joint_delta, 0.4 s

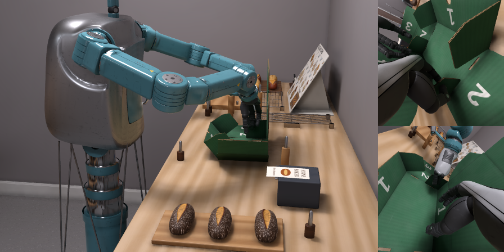R joints 76 28 -74 83 85 -55 -24, 541 -38 102, 4 6 -100, 31 95 6, 64, tips 16 11 126, 21 91 127, 4 90 125. L joints 72 38 -78 87 80 -53 -52, 550 135 40, 32 13 -94, -2 99 13, 0, tips 19 -37 105, 20 -51 105, 6 -45 63. Torso joints 316. Base. Camera 589 -1724 593, -15 95 -28, 99 15 0

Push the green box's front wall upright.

R481563489739218520929495t499499499i500493498m500494500 L494496497486502504490500t501485491i503513493m500499501 B500500500
